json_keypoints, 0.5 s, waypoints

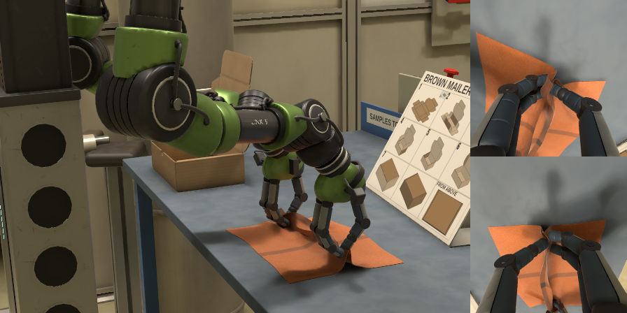R 366 -115 42, 0 0 -100, -100 2 0, 0, tips 0 -9 143, 12 8 144, -12 8 144. L 375 128 19, 0 0 -100, 98 20 0, 0, tips 0 6 142, 12 -6 144, -12 -6 145. Base. Camera -264 -1239 536, 35 90 -25, 93 -37 -4
{"right": {"points": [366.0, -115.6, 161.9, 376.2, -115.5, 42.0, 356.2, -115.1, 41.9], "thumb": [0.0, -8.7, 142.5], "index": [11.5, 7.7, 144.1], "middle": [-11.5, 7.7, 144.4]}, "left": {"points": [374.9, 128.3, 139.0, 384.3, 130.0, 19.0, 364.7, 126.1, 19.0], "thumb": [0.0, 6.4, 141.5], "index": [11.5, -5.7, 144.0], "middle": [-11.5, -5.7, 144.5]}, "base": [0.0, 0.0, 0.000]}

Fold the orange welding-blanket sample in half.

{"right": {"points": [359.3, -114.7, 175.3, 369.6, -114.7, 55.3, 349.6, -114.3, 55.3], "thumb": [0.0, 4.9, 136.1], "index": [11.5, -3.2, 139.2], "middle": [-11.5, -3.1, 139.9]}, "left": {"points": [364.3, 135.1, 175.1, 374.3, 135.3, 55.1, 354.3, 134.9, 55.1], "thumb": [0.0, -5.0, 136.0], "index": [11.5, 3.9, 139.7], "middle": [-11.5, 4.7, 140.0]}}
